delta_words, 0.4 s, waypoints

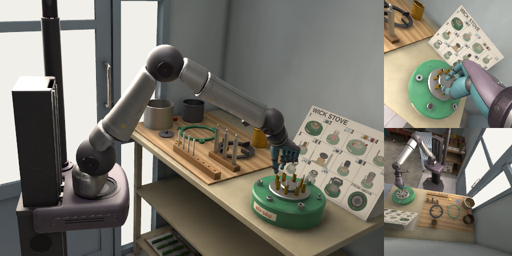R 327 610 1225, 4 100 4, 67 -6 74, 9, tips 15 30 125, 15 64 125, 6 44 70, -10 41 63, -22 40 56. Base. Camera 776, 2 37 93, 100 -6 0

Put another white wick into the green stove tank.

R left 107 away 126 ccw 14t500500500i499499500m500500504r500499503l500500503
